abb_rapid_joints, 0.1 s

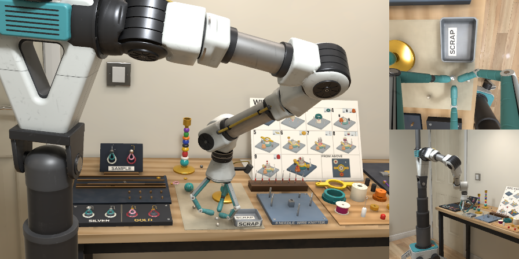R joints 60 76 -115 124 44 -53 -100, 337 -370 1, 5 -1 -100, -97 24 -5, 18, tips 0 -16 167, 13 7 167, -13 7 168. Torso joints 522. Base. Camera -911 -409 720, 94 9 -33, 12 -99 7
MoveAbsJ [60.4,76.2,-114.5,123.7,43.7,-52.7,-99.7], vmax, fine, tool0;
g_MoveTo 18.0;
Set_thumb [0.0,-15.5,167.2];
Set_index [13.3,7.4,167.5];
Set_middle [-13.4,7.5,167.5];
Set_torso [521.7];
Set_base [0.0,0.0,0.0];

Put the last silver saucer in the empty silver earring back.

MoveAbsJ [60.3,76.2,-114.5,123.5,43.3,-52.6,-99.5], vmax, fine, tool0;
g_MoveTo 18.2;
Set_thumb [0.0,-14.9,167.7];
Set_index [13.6,7.5,167.6];
Set_middle [-12.9,7.7,167.6];
Set_base [0.2,0.1,0.0];
